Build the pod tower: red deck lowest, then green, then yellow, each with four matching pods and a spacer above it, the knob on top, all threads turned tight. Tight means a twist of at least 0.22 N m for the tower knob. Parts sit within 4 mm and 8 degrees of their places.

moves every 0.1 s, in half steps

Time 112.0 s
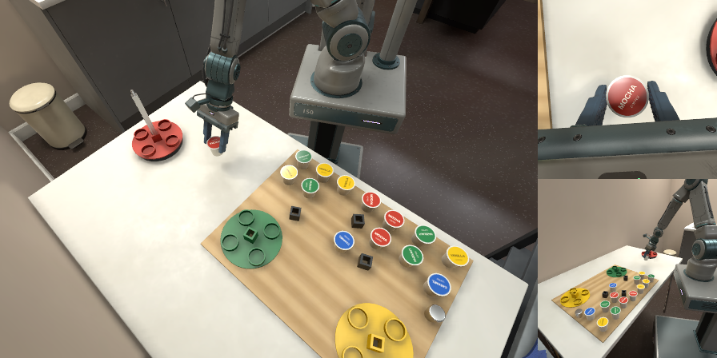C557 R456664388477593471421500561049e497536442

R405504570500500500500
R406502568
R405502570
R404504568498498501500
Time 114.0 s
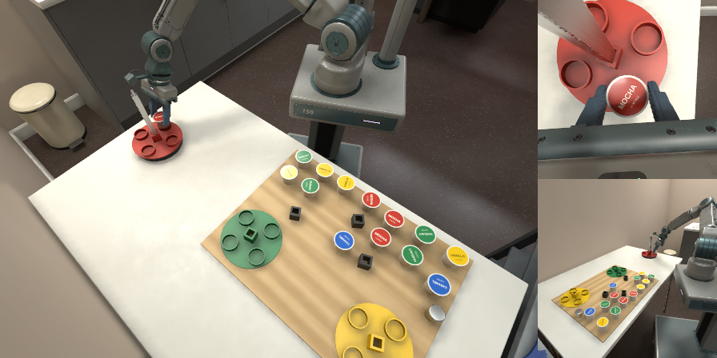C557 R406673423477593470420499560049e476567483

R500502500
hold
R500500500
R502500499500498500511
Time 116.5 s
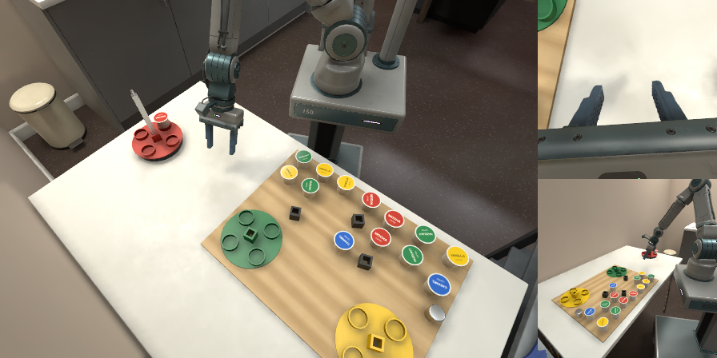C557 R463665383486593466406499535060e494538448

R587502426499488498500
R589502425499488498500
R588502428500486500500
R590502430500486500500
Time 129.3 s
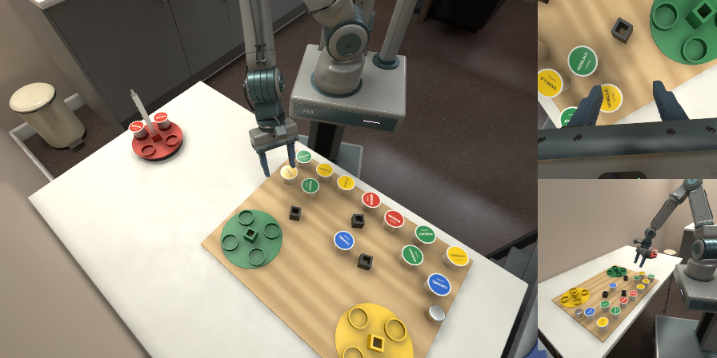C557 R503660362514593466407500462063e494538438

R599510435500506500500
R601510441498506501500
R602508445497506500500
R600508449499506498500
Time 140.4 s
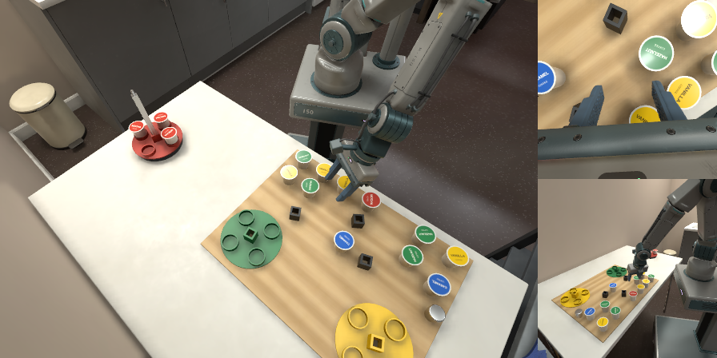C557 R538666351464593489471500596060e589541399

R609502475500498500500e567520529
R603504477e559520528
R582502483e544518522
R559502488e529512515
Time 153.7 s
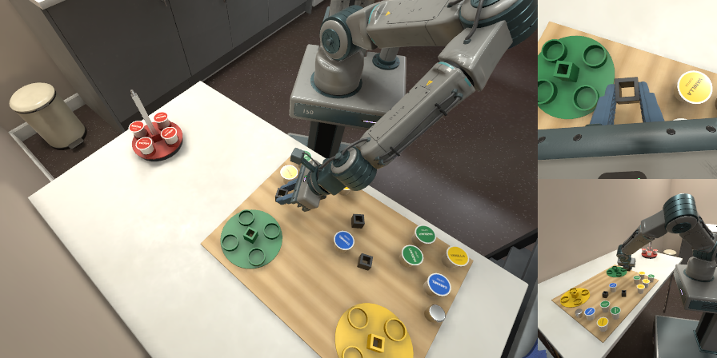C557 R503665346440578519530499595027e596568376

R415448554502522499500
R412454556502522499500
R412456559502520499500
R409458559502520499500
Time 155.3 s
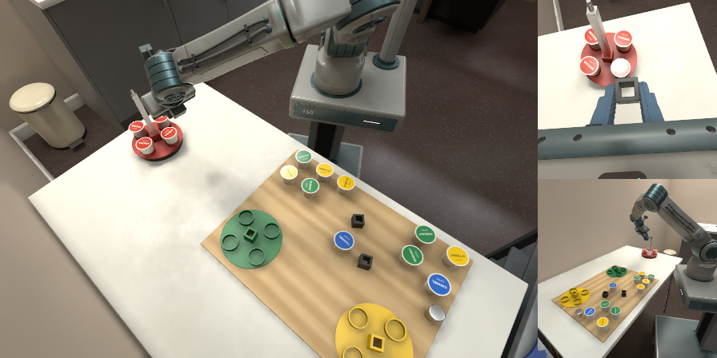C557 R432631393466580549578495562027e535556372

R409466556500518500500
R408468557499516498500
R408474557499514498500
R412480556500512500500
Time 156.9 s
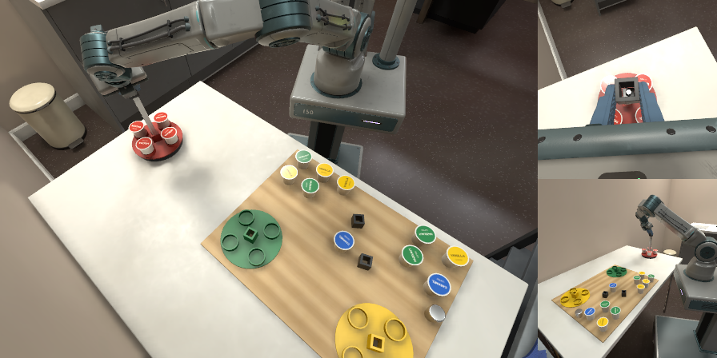C557 R402631412475580554587494549027e503566379

R506510498503500508500
R502512499504500515500
R502512499503500510500
hold
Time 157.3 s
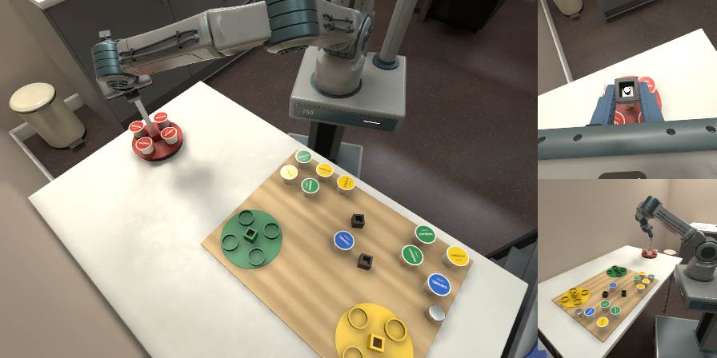C557 R403632412469577556587499549027e507567376

hold
hold
R500520500
R500544500
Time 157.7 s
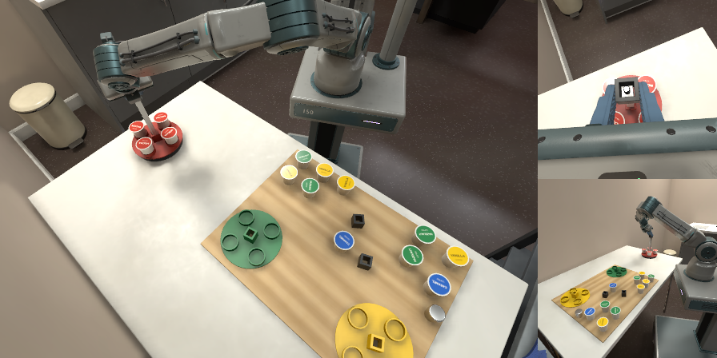C557 R403635412469577556587499549027e506567375

R500572500
R500588500
R502598499
R502598499
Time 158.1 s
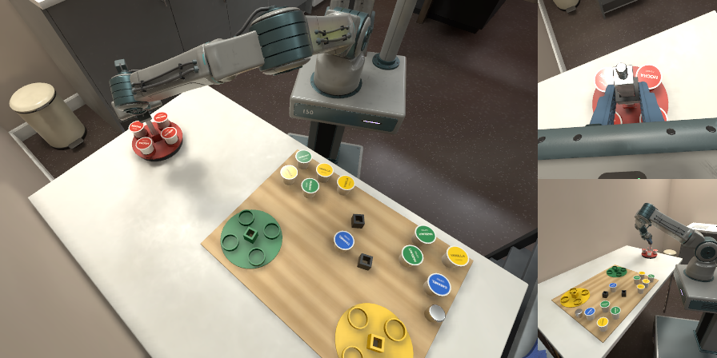C557 R403650412469577556587499549027e504575372

R502592499
R502584499
R502562499
R502538499
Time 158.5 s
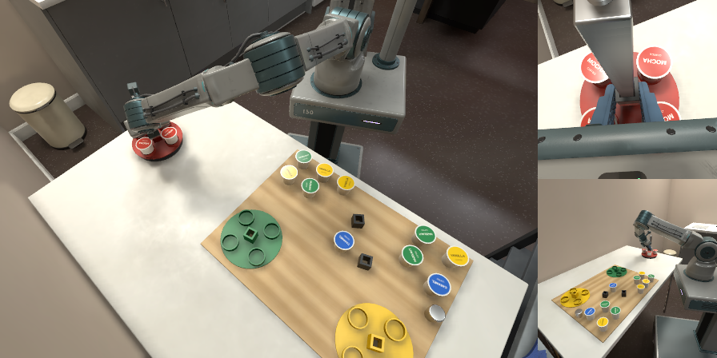C557 R403668412469577556587499549027e501585370

R502516499
hold
hold
R500500500500500500513
hold
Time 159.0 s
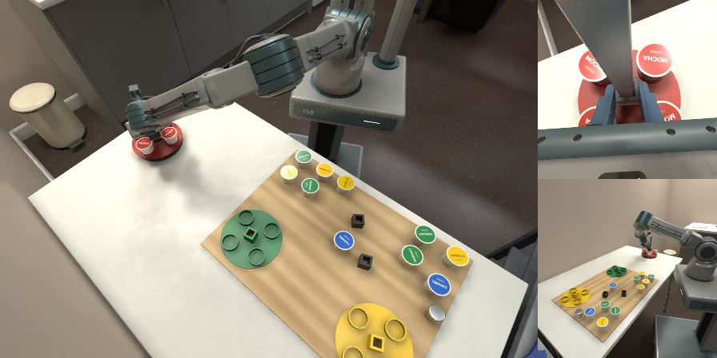C557 R403669412469577556587500549032e500586370

hold
R500500500
R502490493
R510476483
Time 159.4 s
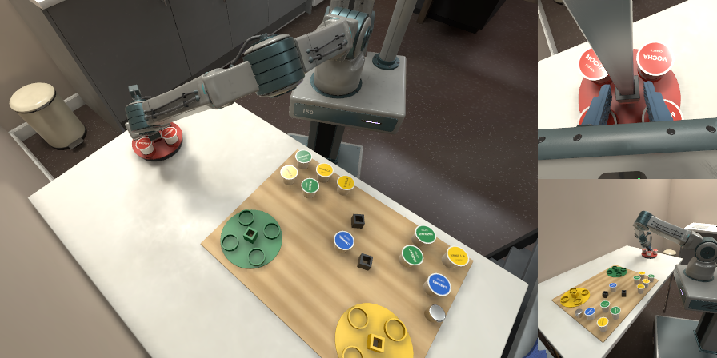C557 R403668411469577556587500549040e501586370

R521454464
R532434446
R544434429
R560454420500494500500
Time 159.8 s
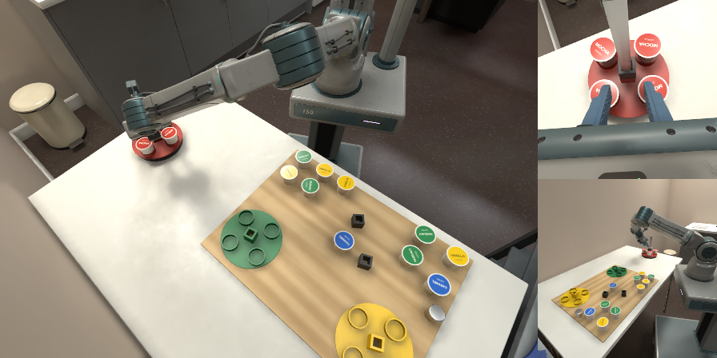C557 R409657401469577556587500549040e509579367

R572480416500490500500
R579496415500486500500
R580506417500484500503
R581512418500484500500e588500474
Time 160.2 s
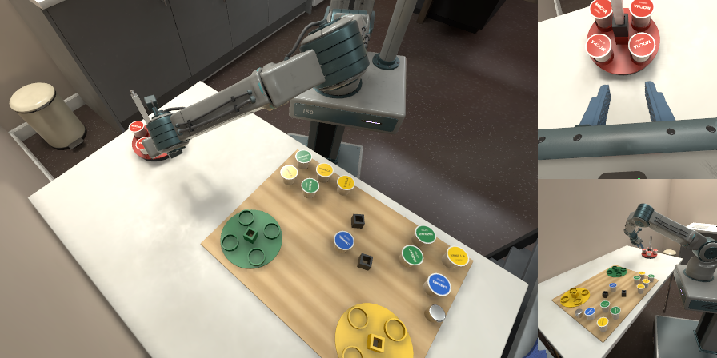C557 R426655382463577552581500558043e526576362

R584516419500484500500e586504478
R584518419502484499500
R582518420502484499500
R582516420500482500500
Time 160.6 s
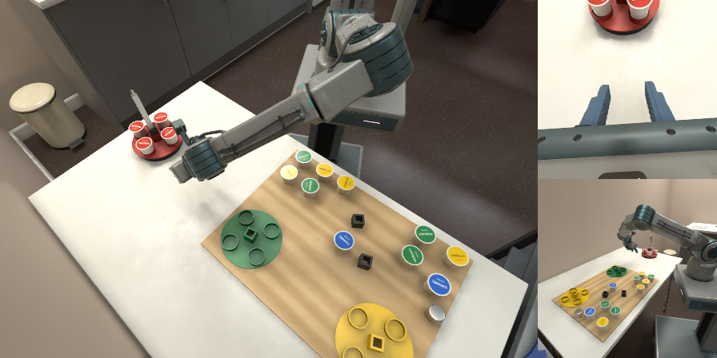C557 R442659365457577548574500567043e543576358

R584518419500482500503
R584516419500484500500
R582518420500484500500
R582518420499484498500
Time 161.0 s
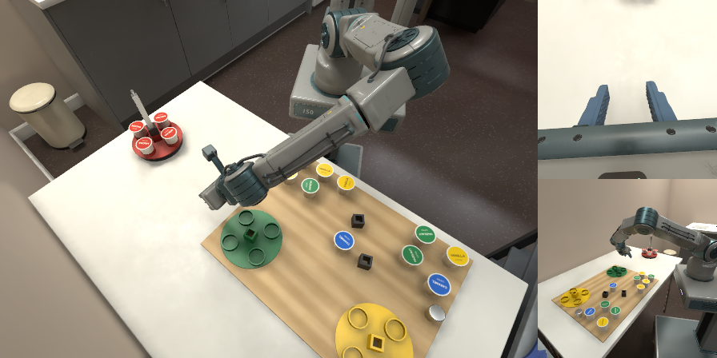C557 R459662349452577542565500576046e558578358

R584518419499482498500
R583516417500482500500
R584516419500482500503
R582516420500484500500
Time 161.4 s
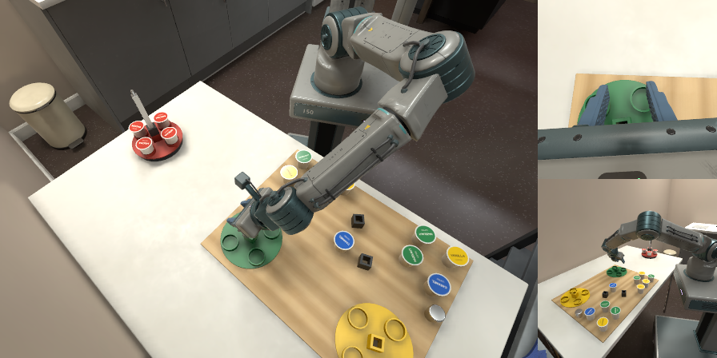C557 R476666332447577536555500583046e570581358

R571516431500486500504
R555512446500488500500
R533508467
R515502486
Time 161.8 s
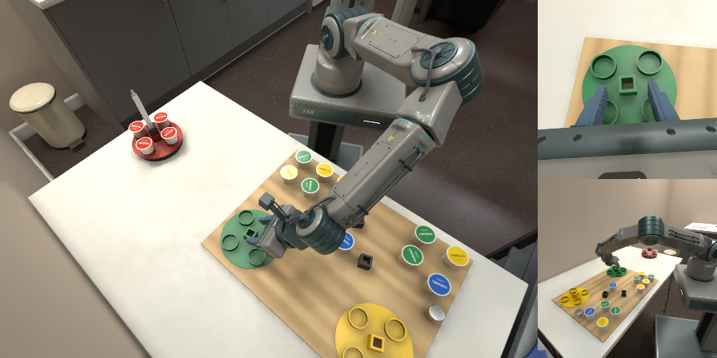C557 R486668322444577532550500587050e576584359

hold
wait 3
R500500500
hold
hold
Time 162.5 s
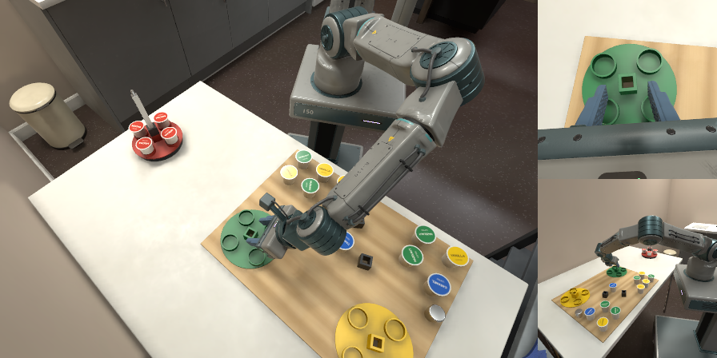C557 R486668322445577532550500587050e576584359

R491510504
R482524509
R477538513
R480542513
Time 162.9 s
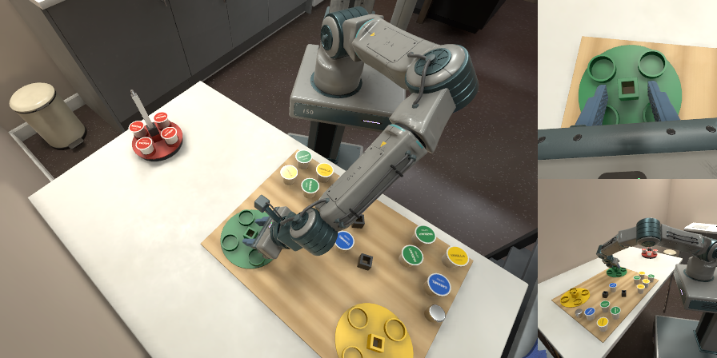C557 R483673324445577532550500587050e574587357

R487540510
R495532504
R502520499
R502508499
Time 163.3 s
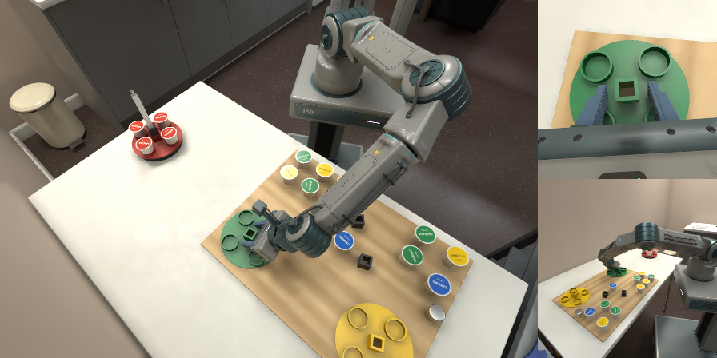C557 R482679325445577532550500587050e573591356

hold
R500500500500498500460
R500500500500498500460
R500502500500500500460
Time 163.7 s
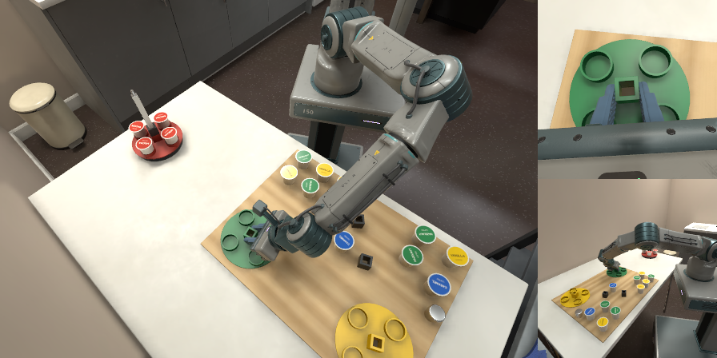C557 R482679325444577532549500587027e573591356

R500500500500500500490
R500500500499500498490
R500500500499500498490
hold
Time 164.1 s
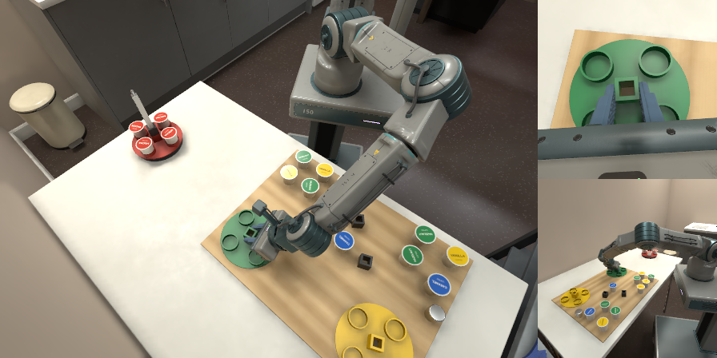C557 R482679325445577531549500587027e573590356

hold
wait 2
R497482502
R492458509500496500500
R475430524500488500500
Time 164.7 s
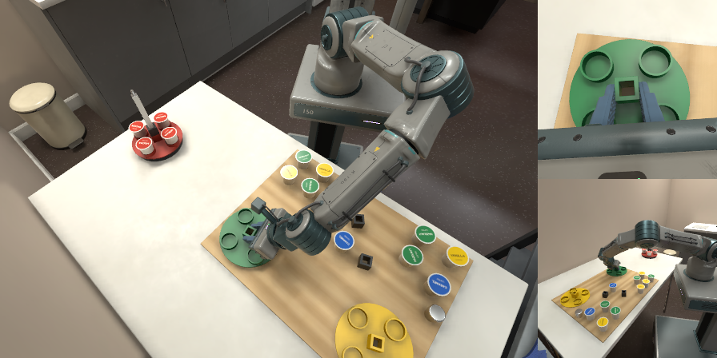C557 R481675325444577531549500587027e573587357

R463416538502480499500
R449414551502474499500
R440420560502470499500
R435428567500468497500
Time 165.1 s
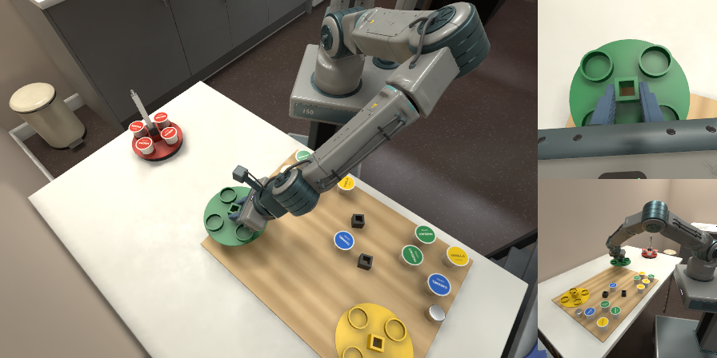C557 R472659335441577521533499595027e571570364

R434434568502466496500
R432436569503466498500
R432438569502466499500
R432440569502466499500
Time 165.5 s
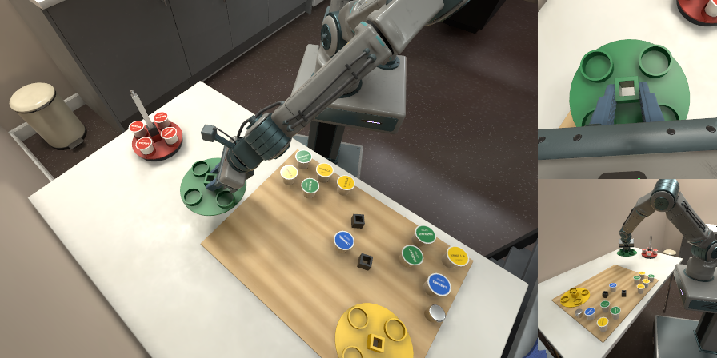C557 R459646349439579507509497600027e561551375

R432440569502464499500
R432440569502464499500
R435440570502464499500
R432442572502466499500
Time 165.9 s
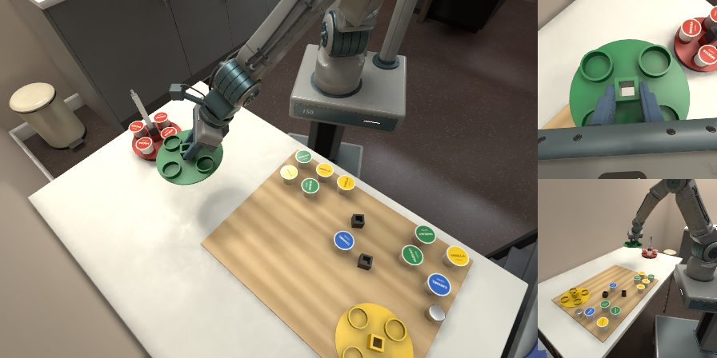C557 R445634363439579493483497599027e545534395

R432446572503468498500
R433454571503472500500e432466602
R436462568503476500500e447478585
R438470567503480500500e450488570
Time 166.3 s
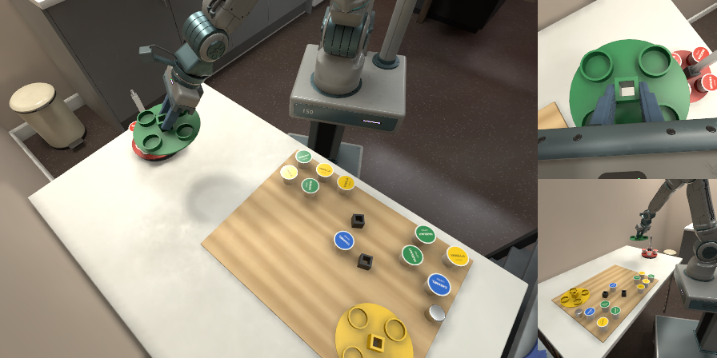C557 R432625377442580482464495593027e531526416

R433474574502482499500e451494565
R429480579500484500500e451500557
R427490583500488500500
R426496584501492502500
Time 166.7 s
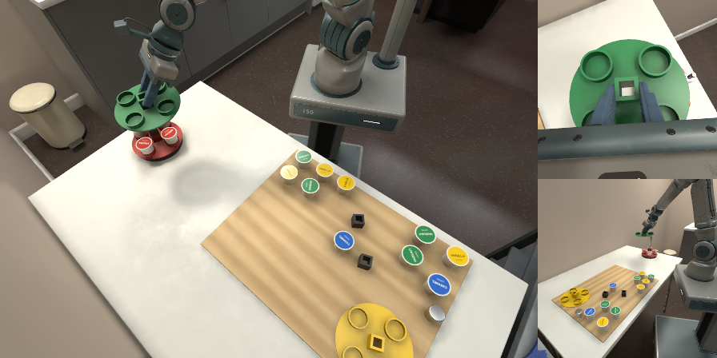C557 R420621390445580476454494589027e521526428

R424504585501494502500
R429508579
R444510562
R464506542
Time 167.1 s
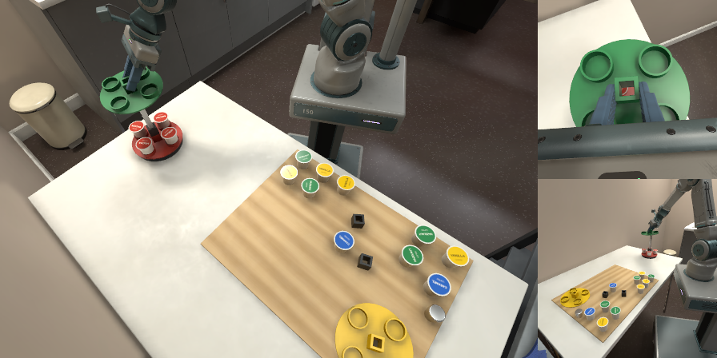C557 R406622406445580475451494587027e510529435

R485502519
hold
R500500500
hold
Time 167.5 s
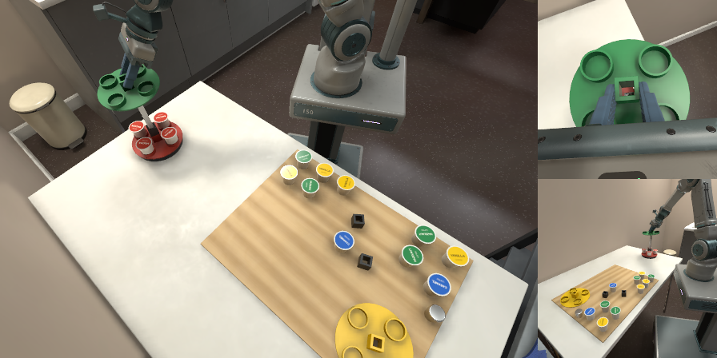C557 R402623410445580475451494587027e508530436

R501506502
R500522500
R500534500
R501534502
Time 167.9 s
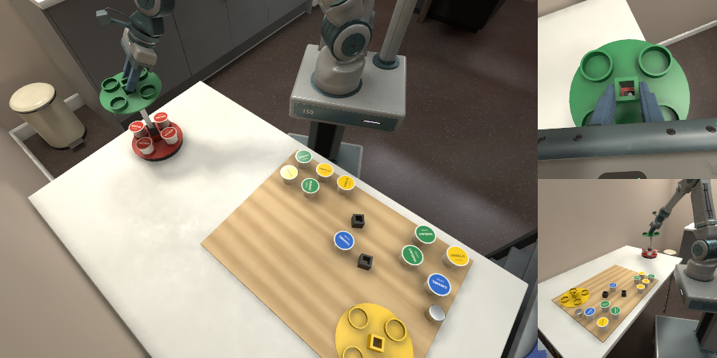C557 R402626410445580475451493587027e506531437

R501524502
R503512508
R503508508497498500500
R502510506488498501500
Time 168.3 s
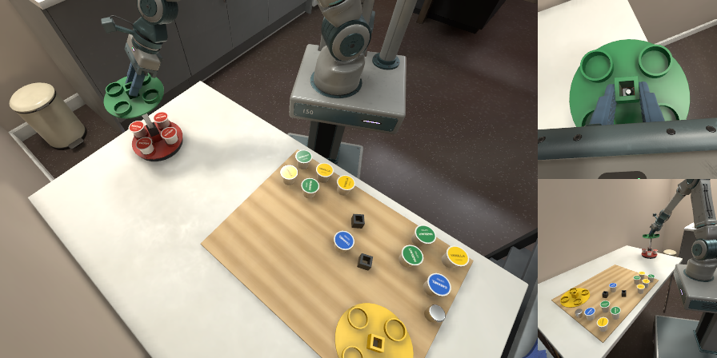C557 R403630411445579475451494587027e504532439

R500512500484500505500
hold
R502500499496500501500
hold
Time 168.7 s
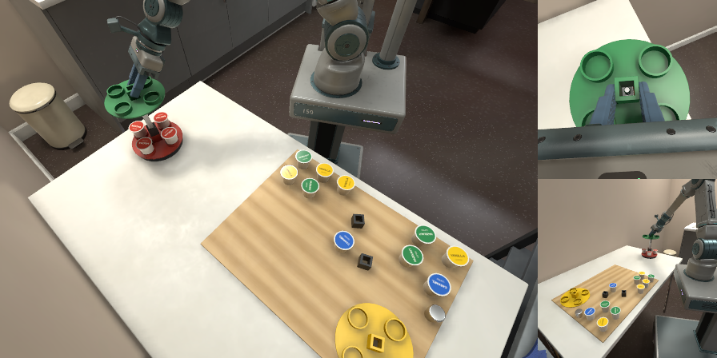C557 R403632411443576469451499587027e502533447

hold
R500514500
R500534500
R500558500
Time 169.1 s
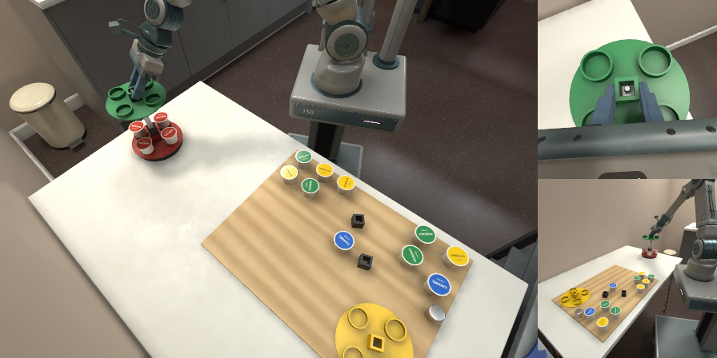C557 R403635411444576469451499587027e500534448

R500572500
R501580502
R501580502
R500572500
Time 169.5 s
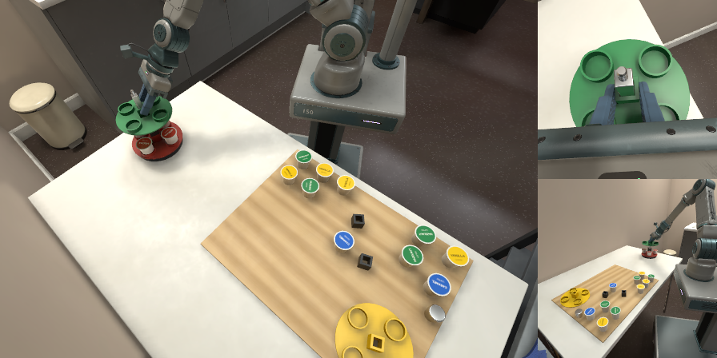C557 R403651411444577469451499587027e489543459

R502562499
R502544499
R500528500
R500512500
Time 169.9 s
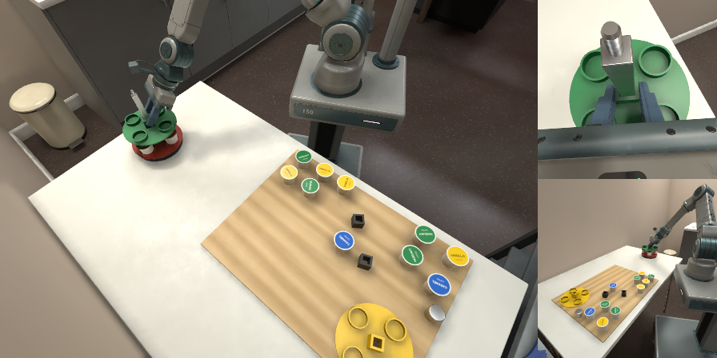C557 R403660411444577469451499587027e482551465

hold
hold
R500500500500500500516
hold
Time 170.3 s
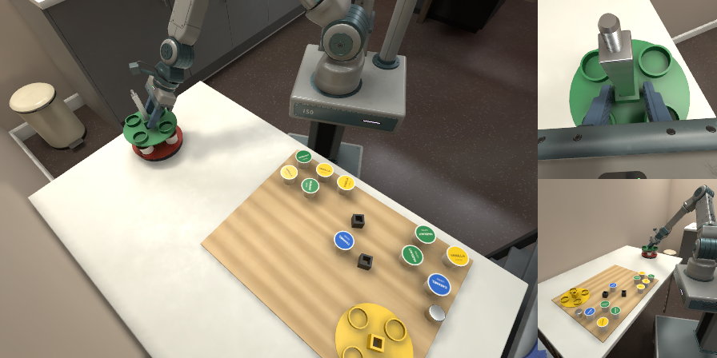C557 R403661411444577469451499587044e482551466

hold
hold
R503498500
R512484506
R525466513
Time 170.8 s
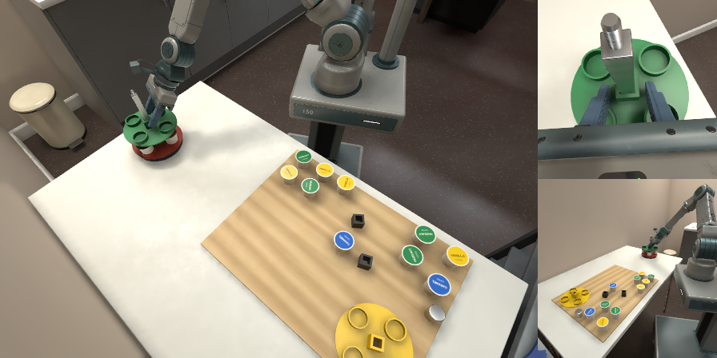C557 R403660411444577469451499587043e483550466

R540438520
R553422517502498499503
R575444493505496494500
R596480465508492487500
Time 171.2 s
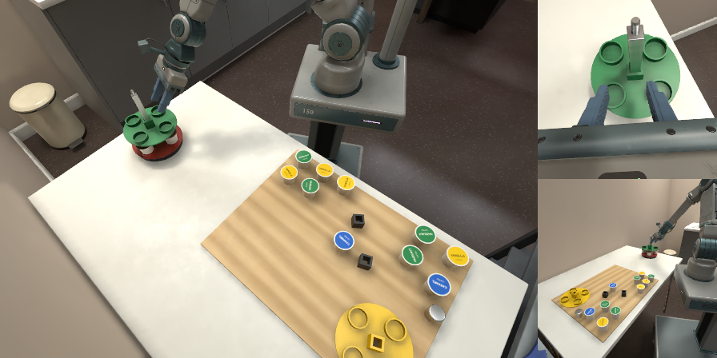C557 R417647413446579469449499586046e497538462

R607508446510488483500
R609516445511488484503
R609520445511488484500
R606522445512490483500
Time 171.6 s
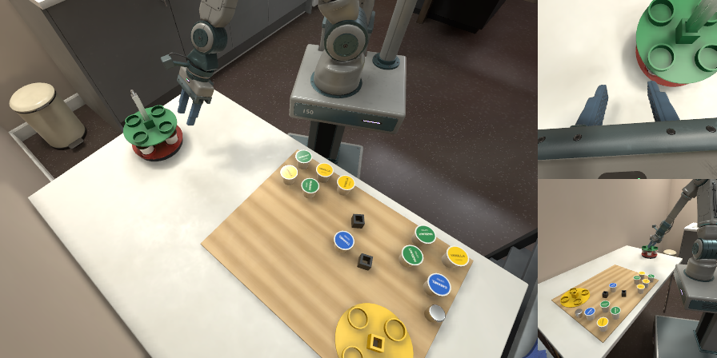C557 R436650403456585471443499582049e507530447

R606522445512488483500
R608520443511488484503
R609522448511488484500
R607522446514488485500e550494430
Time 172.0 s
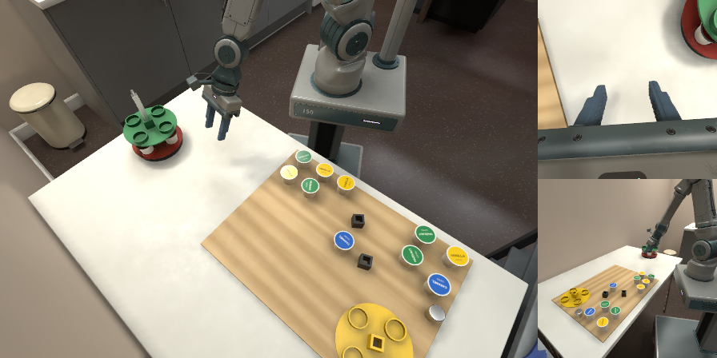C557 R457654392468591474437500578052e517527431

R608524443514488485500e547498437
R607522446514490485504e547500439
R606520445512490486500e550502440
R608520443513488488500
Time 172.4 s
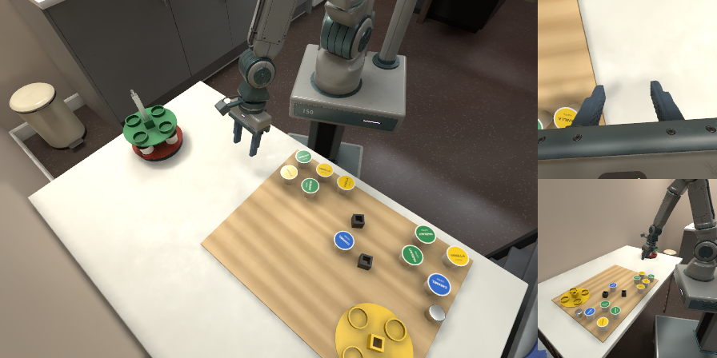C557 R481659380481596482431500572056e527526418

R609522445515488486500
R609522445514488485503
R607520446514488485500
R607520446513488488500
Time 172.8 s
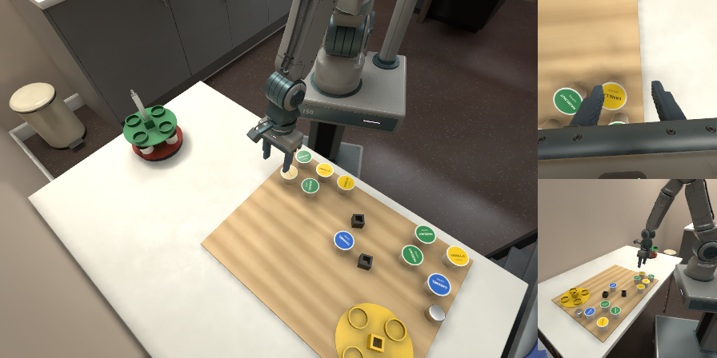C557 R503663369491599490425500566059e537528407

R606520445513488488500
R601520448513488488500
R580514460512492489500
R559510472508494494503
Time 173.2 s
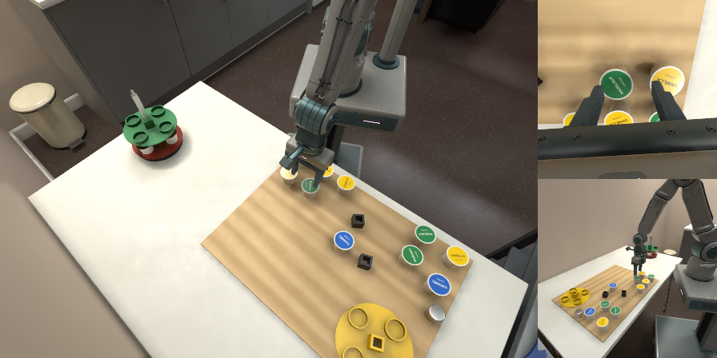C557 R520666360499600498421500561059e545532398

R532504486505496496500
hold
hold
hold
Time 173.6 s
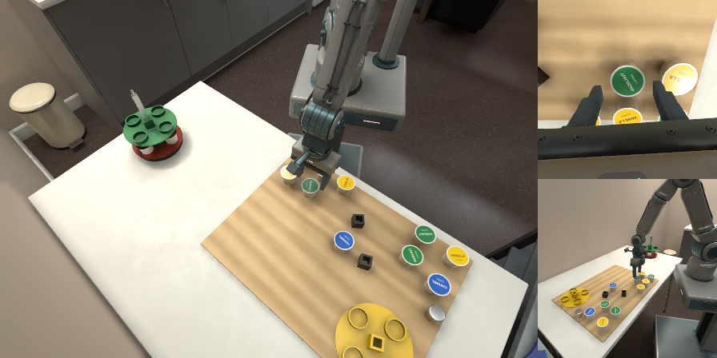C557 R524667358500600500420500559062e547533397

hold
hold
R500512500
R500524500
R500536500
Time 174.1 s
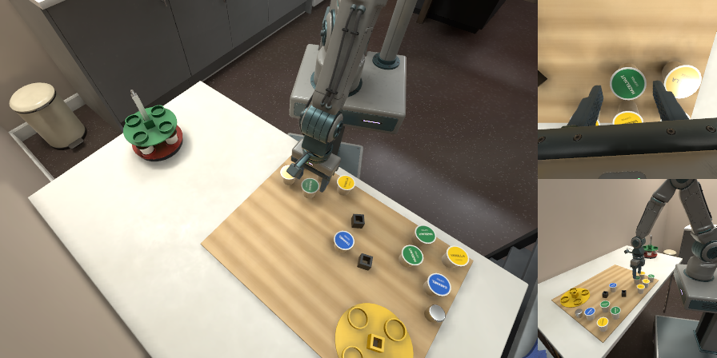C557 R524669358500600500420500559062e546534395

R498538501500500500497
R498536501
R500528500500500500497
R500516500
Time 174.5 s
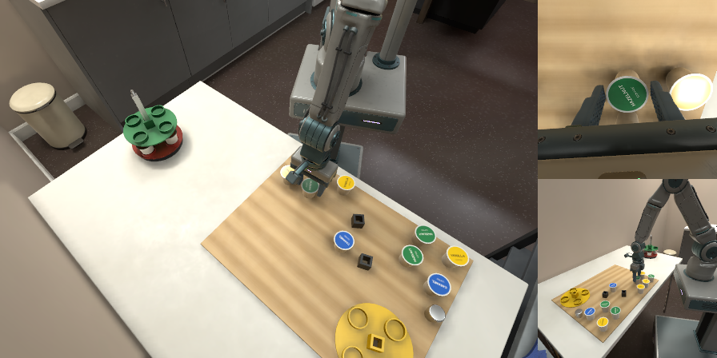C557 R523676358500600500420500559056e544538389

R500506500498500501497
hold
R500500500500500500497
hold
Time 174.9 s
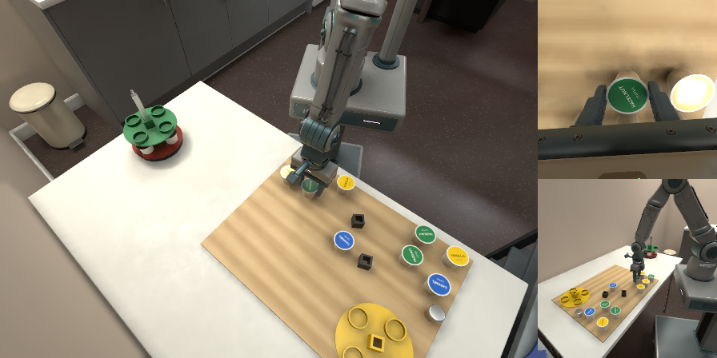C557 R524677358500600500420500559050e543538389

R500498500500500500497
hold
R500496500
R500482500500500500497
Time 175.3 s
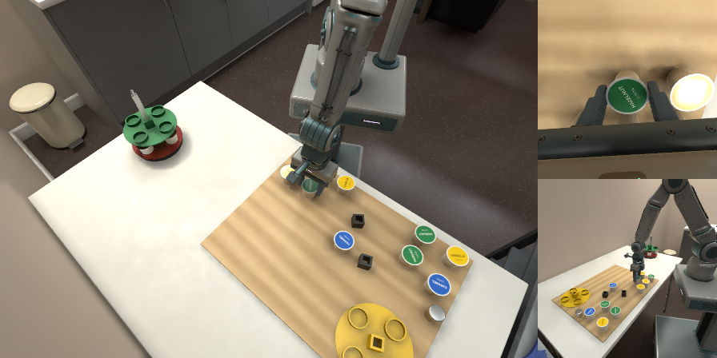C557 R524677358500600500420500559049e544538389

R497460500
R490434503
R476418508
R446428518
